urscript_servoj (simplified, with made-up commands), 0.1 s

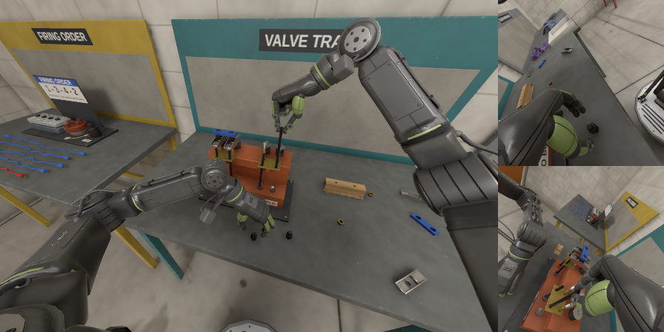R joints 92 13 -51 67 95 -89 -23, 530 16 324, 0 9 -100, 19 98 9, 0, tips 16 35 124, 18 52 126, 7 45 63, -10 43 56, -22 42 51. L joints 58 42 -63 117 86 -70 -25, 370 57 59, 0 1 -100, 2 100 1, 47, tips 15 -16 125, 23 -78 126, 7 -78 125, -10 -40 66, -22 -39 59. Torso joints 416. Base. Camera 107 18 535, 75 15 -64, 20 -98 0
right: servoj([1.6128, 0.2296, -0.8974, 1.1671, 1.6536, -1.5469, -0.4025])
right: rq_move(255)
right: set_thumb([0.016, 0.035, 0.124])
right: set_index([0.018, 0.052, 0.126])
right: set_middle([0.007, 0.045, 0.063])
right: set_ring([-0.010, 0.043, 0.056])
right: set_little([-0.022, 0.042, 0.051])
left: servoj([1.0195, 0.7248, -1.1034, 2.0410, 1.4948, -1.2291, -0.4298])
left: rq_move(130)
left: set_thumb([0.015, -0.016, 0.125])
left: set_index([0.023, -0.078, 0.126])
left: set_middle([0.007, -0.078, 0.125])
left: set_ring([-0.010, -0.040, 0.066])
left: set_little([-0.022, -0.039, 0.059])
set_torso([0.416])
set_base([0.000, 0.000, 0.0000])

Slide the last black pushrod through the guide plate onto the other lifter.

right: servoj([1.5893, 0.2427, -0.8984, 1.1923, 1.6472, -1.5372, -0.4027])
right: set_thumb([0.018, 0.046, 0.121])
right: set_index([0.019, 0.041, 0.121])
right: set_middle([0.007, 0.044, 0.064])
right: set_little([-0.021, 0.041, 0.051])
left: rq_move(131)
left: set_thumb([0.015, -0.015, 0.125])
left: set_middle([0.007, -0.078, 0.126])
left: set_little([-0.021, -0.039, 0.060])
